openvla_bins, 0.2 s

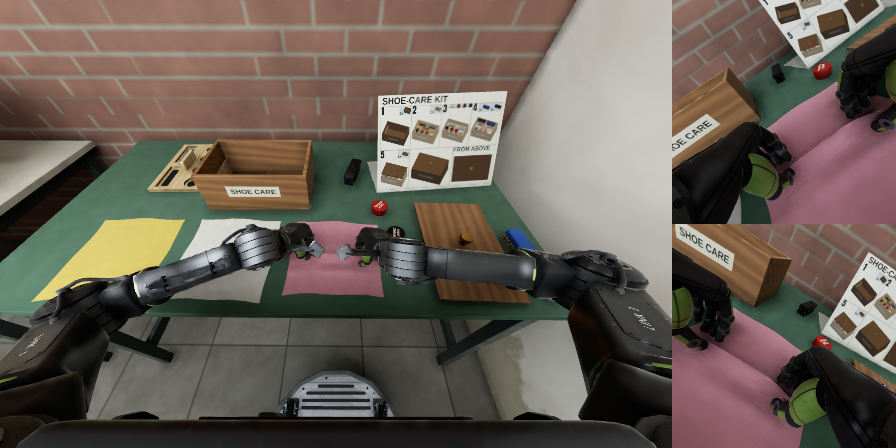R 67 87 600, -18 58 79, -2 -81 59, 23, tips 15 29 124, 21 66 125, 4 66 125, -12 67 121, -28 69 109. L -76 77 611, 18 60 78, -15 80 -58, 12, tips 16 -37 123, 21 -62 125, 4 -66 124, -13 -61 122, -28 -63 109. Base. Head 0 49. Camera 526, 0 -66 -75

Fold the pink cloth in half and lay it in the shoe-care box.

128 128 128 128 128 128 68 128 127 128 128 128 128 128 128 128 128 128 128 128 128 128 128 128 128 128 128 128 43 128 129 129 128 128 128 128 128 129 128 128 128 128 129 128 128 128 128 128 128
